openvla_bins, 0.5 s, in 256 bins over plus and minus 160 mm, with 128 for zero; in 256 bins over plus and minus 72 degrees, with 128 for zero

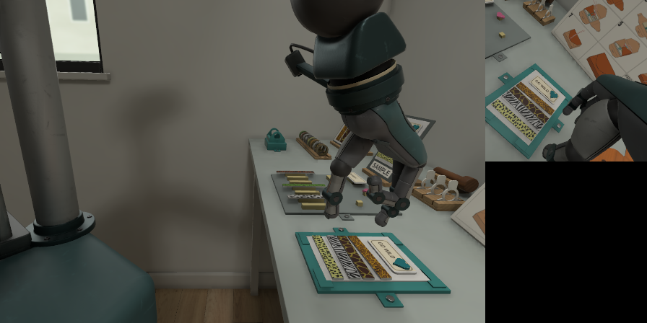R 139 60 326, -22 91 35, 97 17 17, 33, tips 15 14 124, 16 80 125, 6 44 74. Base. Camera 1107, 2 -96 -28

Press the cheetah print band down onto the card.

done
